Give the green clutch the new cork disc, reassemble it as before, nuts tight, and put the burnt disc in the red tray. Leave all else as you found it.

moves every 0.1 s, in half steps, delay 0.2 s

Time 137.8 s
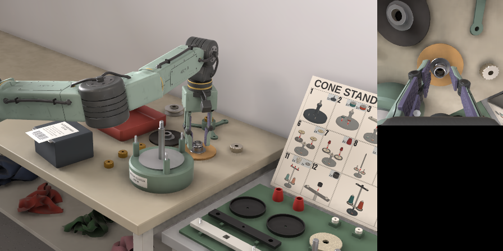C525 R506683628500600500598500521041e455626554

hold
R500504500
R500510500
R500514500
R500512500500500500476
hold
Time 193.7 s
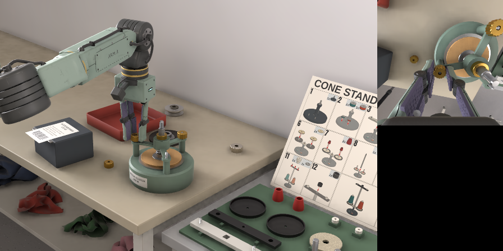C525 R468664597500600500582500443023e420609520

R500502498500616500500e502506498
R500502500500616500500e504508498
R500502500500618500500
R500502500502616500500e498502498
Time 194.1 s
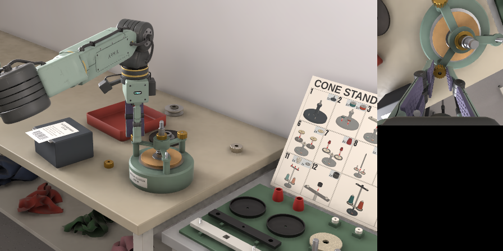C525 R468664597500600500510500400023e420609520

R500502500500614500500e500502498
R500502500500616500500e504510498
R500502500500616500500
R500502500500612500500e500504498
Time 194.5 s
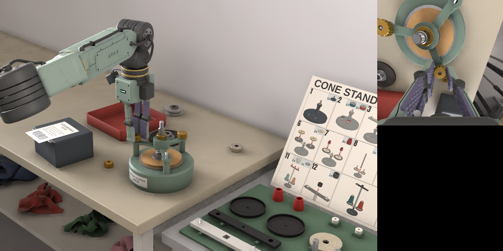C525 R467664597500600500431500427023e420608520

R500502500500596500500
R502502500500576500500
R502502500500542500500
hold
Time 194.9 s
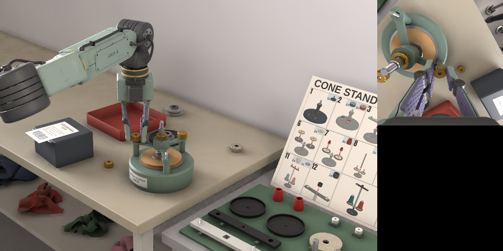C525 R467664597500600500400500495023e420608520

hold
R502502500500500500500
hold
R502502500500494500512
R502502500500462500500
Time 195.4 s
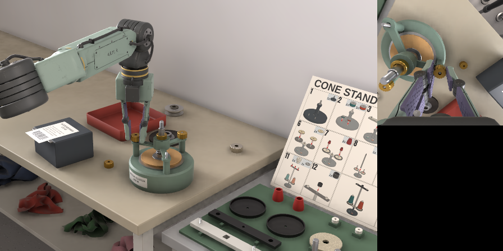C525 R467664597500600500400500508023e419606520

R500502500500426500500
R500500500500404500500e515538494
R500500500500394500500
R500500500500388500500
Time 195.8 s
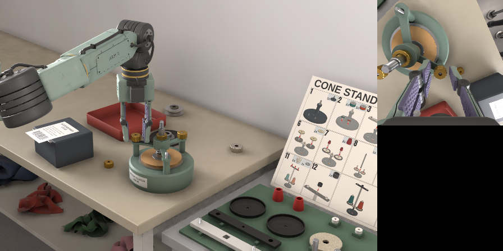C525 R468664597500600500404500472035e421610520

R500500502500386500500e514534498
R500500502500386500500e502502500
R500498500500388500500e502504500
R500498498500388500500e498496500
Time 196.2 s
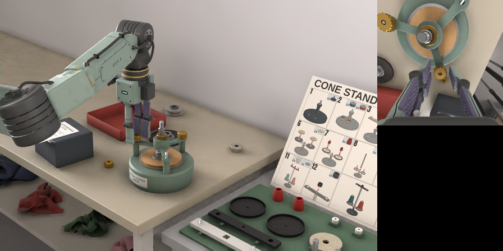C525 R468664597500600500447500415035e424619519

R500500500500388500500e500502500
R500500500500386498500e498492502
R500500500500390500500e502502500
R500498498498388500500e500498500
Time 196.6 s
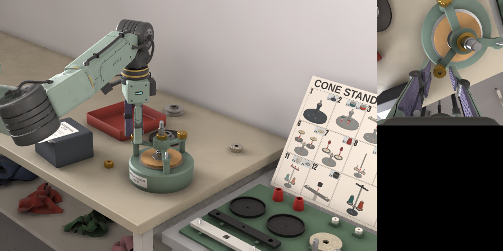C525 R468664597500600500527500404035e424619519

R500500500500390500500e500502500
R500500500500386500500e498494500
R500500500500388500500e500498500
R500500500500388500500e502504500
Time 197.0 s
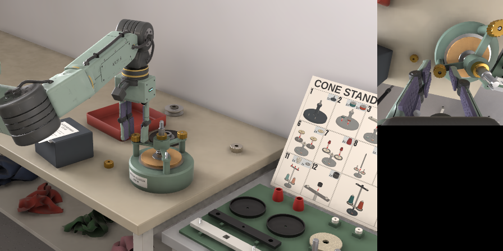C525 R468664597500600500593500463035e424619519

R500500500500386500500e500502500
R500498500500386500500e500500500
R500498500500386500500e498494500
R500500502500388500500e500498500
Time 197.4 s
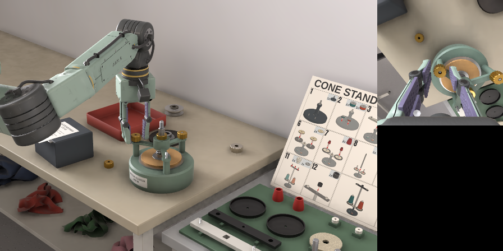C525 R468664597500600500590500544035e424619519

R500500500500386500500e496492499
R500500500500388500500e502508498
R500500500500390500500e498498498
R500500500500408500500e498500498
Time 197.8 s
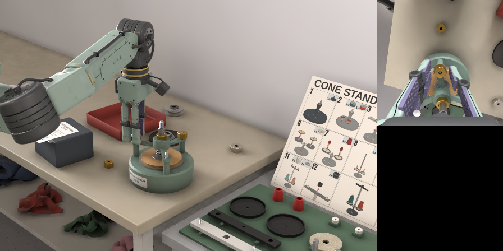C525 R468663597500600500528500596035e424618519

R500498500500434500480
R500500500502494500500e498500498
R500500500500556500500e488474498
R500500500500594500500e484460502
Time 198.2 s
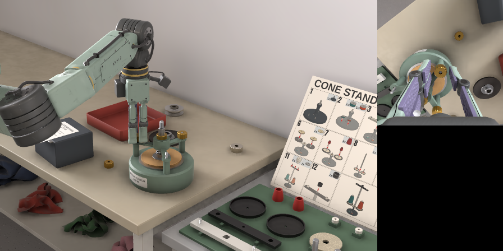C525 R467663597500600500472500596035e424619519

R500500500500608500500e482456504
R500500498500612500500e478452505
R500500498500612500500e489472505
R500500498500612500500e497488504
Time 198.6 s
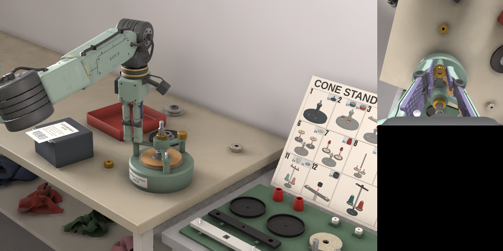C525 R467663597500600500539500592024e421612519

R500500498500612500500e504506501
R500500498500612500500
R500500498500614500500e502504500
R500500498500612500500
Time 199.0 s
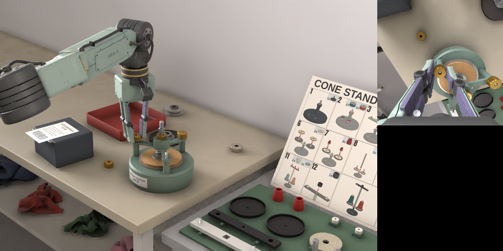C525 R468663597500600500590500544023e420609520

R500500498500610500500e500502500
R500500498500614500500e500502500
R500500498500614502500e504508499
R500500498500612502500e500498500
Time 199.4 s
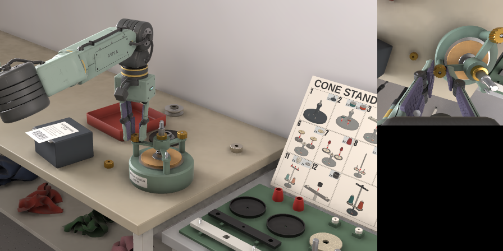C525 R468663597501600500588500453023e420608520

R500500500500612500500e502502500
R500500500500610500500e498496500
R500500500500612500500e500500500
R500500500500612500500e498496500
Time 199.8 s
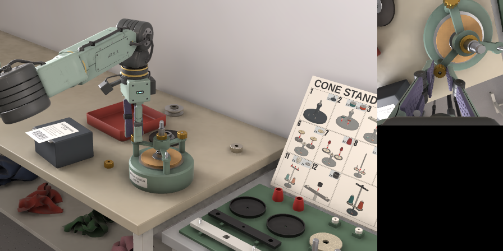C525 R468664597500600500534500406023e420609520

R500500500500610500500e500502498
R500500500500612500500e502506498
R500500500500610500500e500502498
R500500500500612500500e500502498
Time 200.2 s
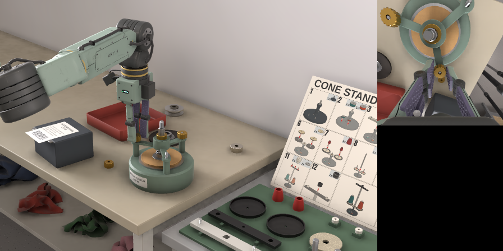C525 R467664597500600500445500416023e420608520

R500500500500610500500e498498498
R500500500500592500500
R500500500500572500500
R502500500500540500500
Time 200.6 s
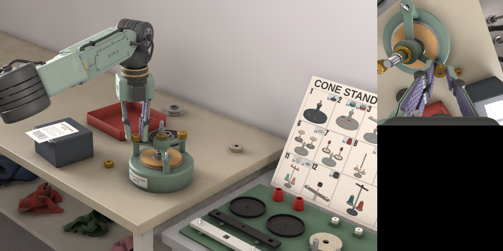C525 R467664597500600500402500482023e420608520

R502500500500514500500
hold
hold
R500500500500464500512
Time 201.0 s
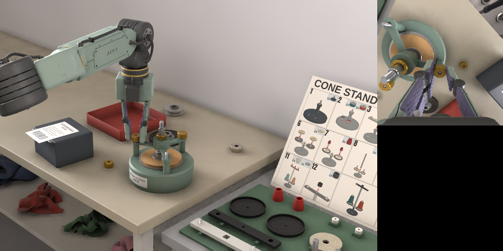C525 R467664597500600500400500507023e419605521

R500500500500424500500e511532493
R500500500500400500500
R500500500500392500500e517546492
R500500500500390500500
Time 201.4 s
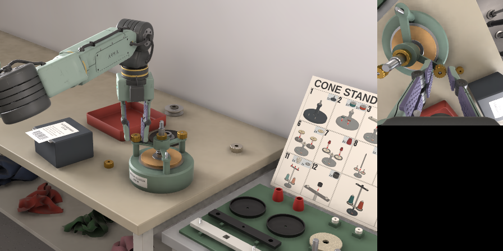C525 R467664597500600500404500471033e420609520

R500500500500386500500e518542498
R500502500500390500500e506510503
R500500500498390500500e502502500
R500500500498388500500e498492500
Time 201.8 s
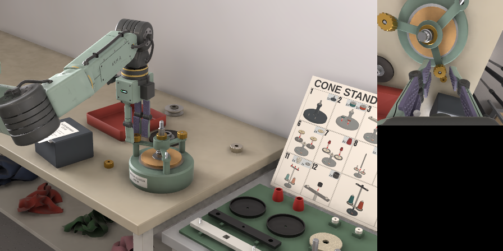C525 R467664597500600501456501410035e424619519

R500500500500386500500e500500500
R500500498500390500500e498500498
R500500500500390500500e502504500
R500500500500388500500e500496502
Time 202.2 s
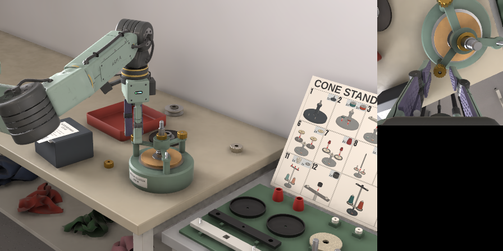C525 R467664597500600500527500404035e424618519

R500500500500388500500e500500500
R500500500500388500500e502506500
R500500500500386500500e500500500
R500500500500388500500e500498500
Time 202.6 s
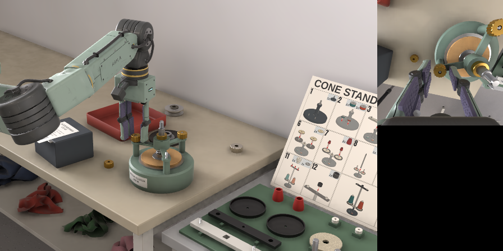C525 R467664597500600500593500463035e424618519

R500500500500390500500e498494500
R500500500500386500500e502506500
R500500500500388500500e498498498
R500500500500388500500e502504500
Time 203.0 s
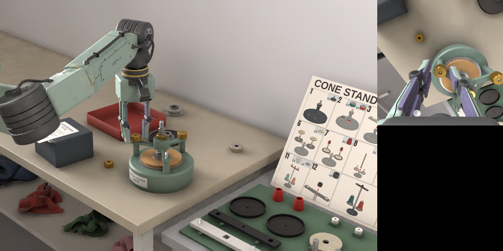C525 R467664597500600500594500535035e424618519

R500500500500388500500e498494500
R500500502500390500500e500502498
R500500500500392500500e500500500
R500500500500406500500e496496497
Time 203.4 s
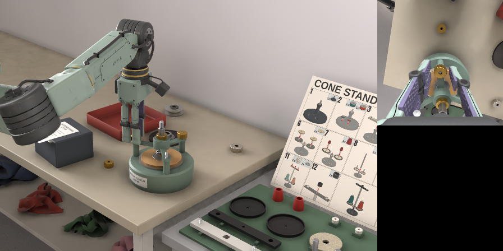C525 R467664597500600500537500593036e424618519

R500500500500432500480
R500500500500496500500e496494499
R500500500500558500500e488474500
R500498498500594500500e482460500
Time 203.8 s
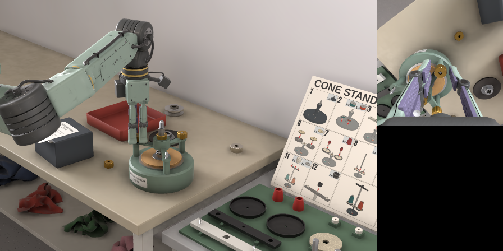C525 R467664597500600500471500596036e424619519

R500500500500606500500e480456501
R500500500500612500500
R502500498500612500500e492484501
R502500498500610500500
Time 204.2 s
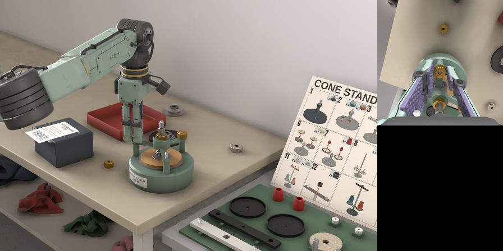C525 R467664597500600500539500592024e421611520

R500500498500612500500e498498500
R500500498500612500500e498502498
R500500498500610500490e502508498
R500500498498612500500e500500498
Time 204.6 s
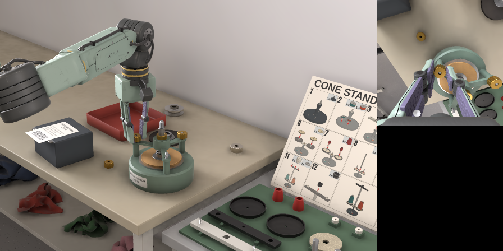C525 R468664597500600500591500542023e420608520

R500500498498612500500e502502500
R500500498500614500500
R500500498500610500500e498500498
R500500498500612500500e500498502
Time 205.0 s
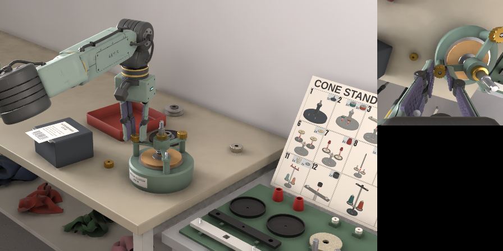C525 R468664597500600500592500462023e420609520

R498500498500610500500e502502502
R498500498500612502500e504508499
R498500500500614502500e502504500
R500500500500610500500e502502500
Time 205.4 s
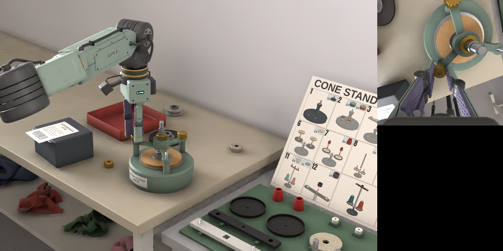C525 R468664597501600500536500407023e420608520

R500500500500612500500e498498498
R500500500500612500500e500500500
R500500500500612500500e498496500
R500500500500612500500e500500500
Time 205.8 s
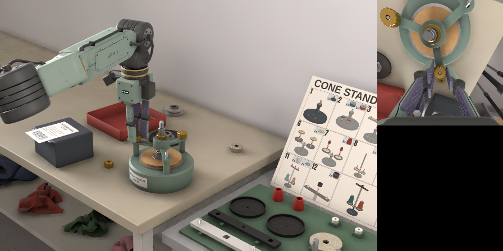C525 R468664597500600500445500416023e420608520

R500500500500610500500e498498498
R500500500500596500500
R500500500500574500500
R502500500500542500500
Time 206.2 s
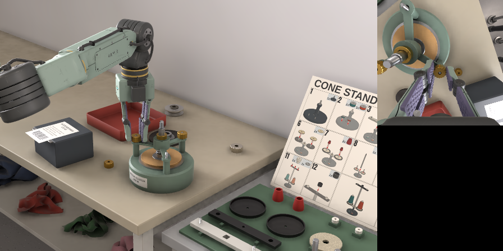C525 R467664597500600500402500481023e420608520

hold
hold
R502500500500464500512
R502500500500424500500e511532491
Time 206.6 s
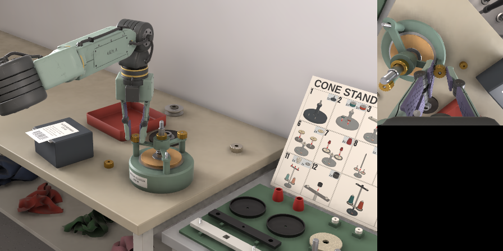C525 R467664597500600500400500507023e419605521

R500500500500400500500
R500500500500394500500e517544494
R500502502500388500500
R500500500500390500500e518544498
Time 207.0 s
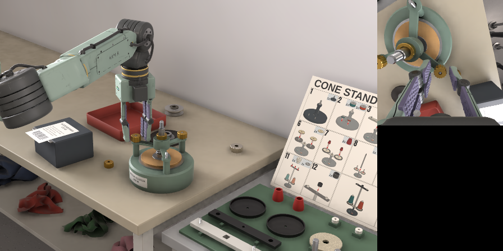C525 R467664597500600500412500453035e421611520

R498500500500386500500e508518501
R500500500500386500500e502502502
R500500500498386500500e500494502
R500500500500390500500e500496502
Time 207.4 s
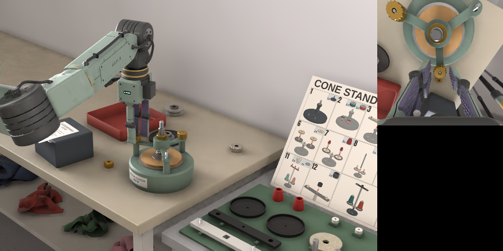C525 R468664597500600500475500403035e424619519

R500500500500390500500e502504500
R500500500500390500500e500502498
R500500500500388498500e500502500
R500500500500386498500e498496500
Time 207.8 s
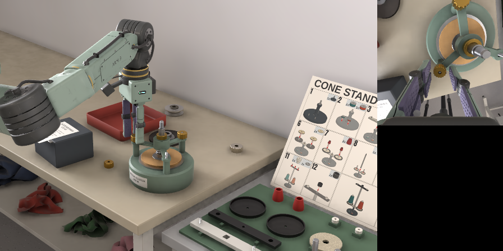C525 R468664597500600500554500416035e424619519

R500500500500388500500e504506501
R500500500500390500500e500496502
R500500500500390500500e500502500
R500500498500388500500e496492501
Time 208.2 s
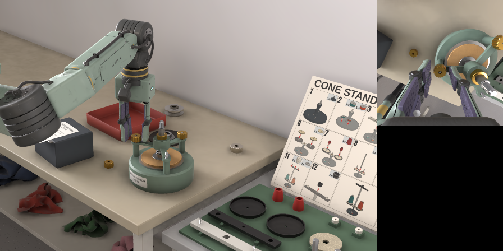C525 R468664597500600500599500484035e424619519

R500500500500388500500e502502502
R500500500500386500500e502500502
R500500500500388500500e502504500
R500500500500386498500e498496500
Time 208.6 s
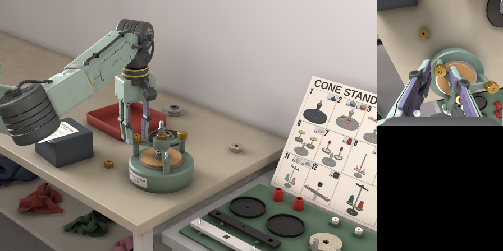C525 R467664597500600500579500561035e424619519

R500500500500388498500e498498500
R500500500500392500500e502506500
R500500500500408500500e498494500
R500500500500434500480e496490501
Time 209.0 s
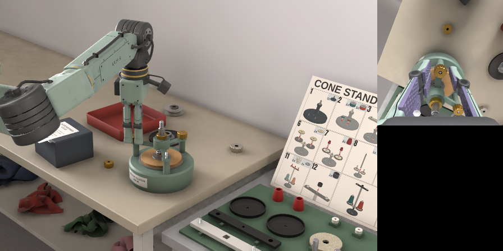C525 R468664597500600500508500600035e424619519

R500500500500494500500
R500500500500558500500e490474501
R500500500500594500500e484460502
R500500498500608500500e480452504
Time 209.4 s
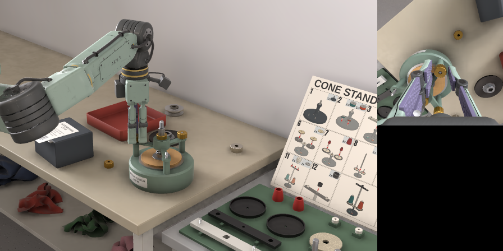C525 R468664597500600500482500598027e424618519

R500500498500614500500
R500500498500614500500e495484505
R500500498500612500500
R500500500500614500500e500500500
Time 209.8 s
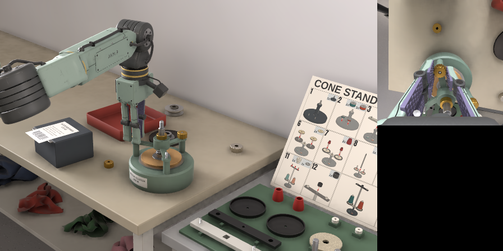C525 R468664597500600500549500587023e420609520

R500500500500614500500e506512499
R500500500500612500500e502506498
R500500500500614500500e502502500
R500500500500614500500
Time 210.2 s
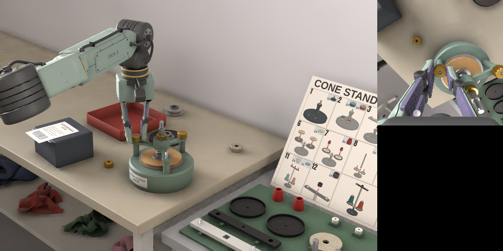C525 R468664597500600500599500513023e420609520

R500500500500612500490e498498498
R500500500502612500500e498502498
R500500500502612500500e504512498
R500500500500614500500
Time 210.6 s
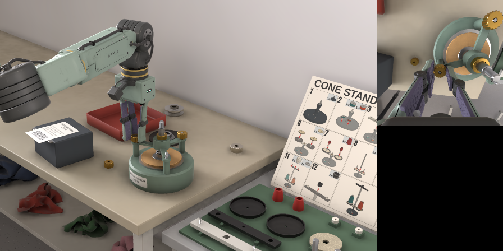C525 R467664597500600500576500435023e420608520

R500500500500612500500e502504500
R502500500500612500500
R502500500500614500500e502504500
R502500500500614500500
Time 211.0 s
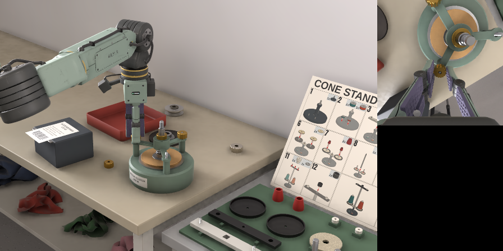C525 R467664597500600500503500400023e420608520

R502500500500614500500e500504498
R502500500500612498500e500504498
R502500500500600498500e503514496
R502500498500584500500
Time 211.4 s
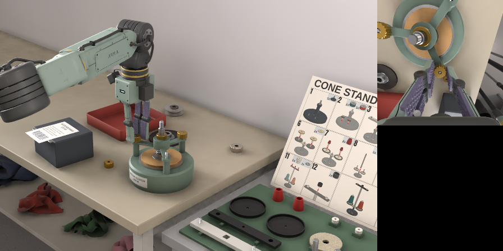C525 R467664597500600500428500431023e420608520

R502500498500572500500
R500500500500558500500
R500500500500544500500
R502500498500536500500
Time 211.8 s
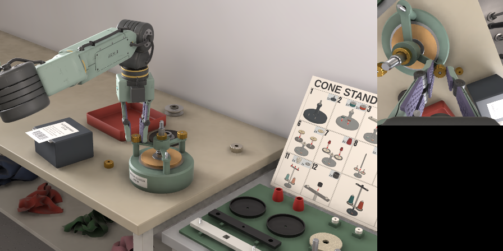C525 R467664597500600500402500481024e420608520

R502500498500528500500
R502500498500520498500e502504500
R502500498500510498500
hold
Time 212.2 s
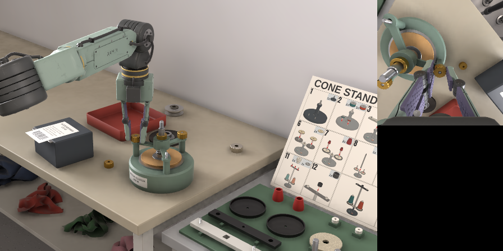C525 R467664597500600500400500505023e419605521

hold
R502500498500500500514
hold
R500500500
